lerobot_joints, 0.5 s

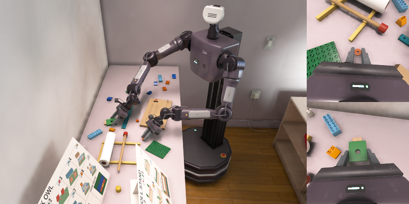R joints 66 19 -89 54 -31 -45 -61, 737 -164 20, 67 -22 -71, -30 -95 0, 56. L joints 21 19 -41 86 3 -52 -141, 637 95 18, 73 -5 -68, -7 -100 0, 20. Torso joints 700. Base. Camera 1196 1118 1177, -42 -68 -60, -85 53 -1
{"right_j1.pos": 65.7, "right_j2.pos": 19.0, "right_j3.pos": -88.5, "right_j4.pos": 54.2, "right_j5.pos": -31.0, "right_j6.pos": -44.8, "right_j7.pos": -61.1, "right_grip.pos": 51, "left_j1.pos": 20.8, "left_j2.pos": 19.4, "left_j3.pos": -41.5, "left_j4.pos": 86.5, "left_j5.pos": 3.3, "left_j6.pos": -52.3, "left_j7.pos": -140.7, "left_grip.pos": 18, "t1.pos": 699.6, "forward.pos": 0.0, "left.pos": 0.0, "turn_left.pos": 0.0}

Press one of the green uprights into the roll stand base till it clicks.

{"right_j1.pos": 66.6, "right_j2.pos": 20.2, "right_j3.pos": -87.4, "right_j4.pos": 56.1, "right_j5.pos": -32.8, "right_j6.pos": -45.5, "right_j7.pos": -60.6, "right_grip.pos": 42, "left_j1.pos": 21.1, "left_j2.pos": 19.8, "left_j3.pos": -40.4, "left_j4.pos": 89.5, "left_j5.pos": 1.8, "left_j6.pos": -55.3, "left_j7.pos": -140.3, "left_grip.pos": 0, "t1.pos": 699.7, "forward.pos": 0.0, "left.pos": 0.1, "turn_left.pos": 0.0}
